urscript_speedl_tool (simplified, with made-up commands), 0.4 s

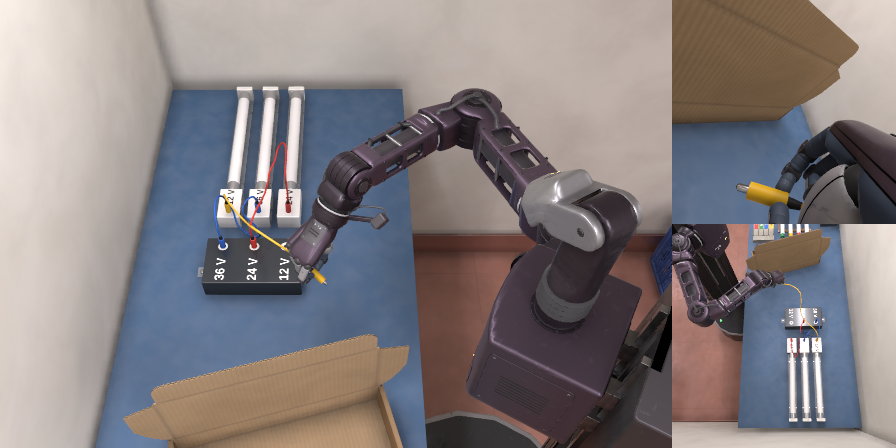R -57 1019 623, -8 100 -2, -66 -7 -75, 2, tips 14 28 91, 17 46 92, 5 38 53, -9 36 47, -18 36 43. Base. Camera 1211, -1 81 58, 100 1 0

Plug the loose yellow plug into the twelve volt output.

speedl(in_tool([-0.178, -0.075, -0.058, -0.08, -0.98, 0.09]), a=5)
rq_move(255)
set_thumb([-0.001, -0.007, 0.003])
set_index([-0.001, 0.006, 0.005])
set_middle([0.000, 0.000, 0.000])
set_ring([0.000, 0.000, 0.000])
set_little([0.000, 0.000, 0.000])
set_base([0.000, 0.000, 0.000])
